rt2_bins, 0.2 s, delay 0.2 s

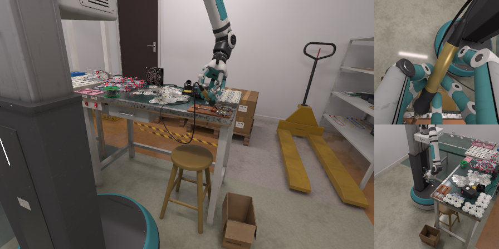R 338 -378 873, -58 8 -81, 58 74 -34, 31, tips 0 -20 147, 43 -12 148, 7 12 150, -22 30 147, -21 -9 147. Base. Camera -377 -549 1047, 87 30 -39, 35 -93 6

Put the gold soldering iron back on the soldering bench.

0 134 144 141 128 121 130 228 128 128 128 128 128 128 128 128 128 128 128 128 128 128 128 128 128 128
